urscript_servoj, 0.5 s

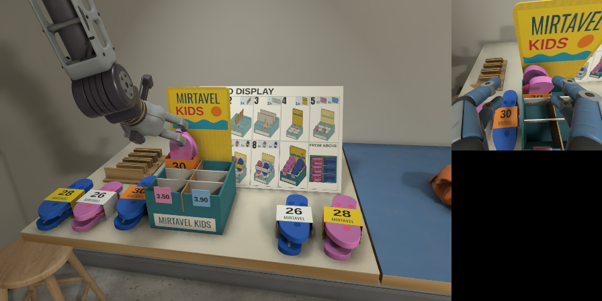R joints 17 37 129 106 48 -70, 752 27 212, 55 58 -60, 71 -70 -4, 84, tips 19 -50 147, 18 50 146, -18 50 146, -18 -50 146. Torso joints 525. Base. Camera 514 -662 475, 47 78 -41, 85 -53 -4
servoj([0.2894, 0.6539, 2.2456, 1.8458, 0.8386, -1.2266])
rq_move(85)
set_thumb([0.019, -0.050, 0.147])
set_index([0.018, 0.050, 0.146])
set_middle([-0.018, 0.050, 0.146])
set_ring([-0.018, -0.050, 0.146])
set_torso([0.525])
set_base([0.000, 0.000, 0.0000])

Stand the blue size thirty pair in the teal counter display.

servoj([0.0915, 0.5197, 2.2034, 1.4679, 0.4427, -0.6772])
rq_move(84)
set_index([0.018, 0.051, 0.146])
set_ring([-0.018, -0.051, 0.146])
set_base([0.000, 0.000, 0.0002])
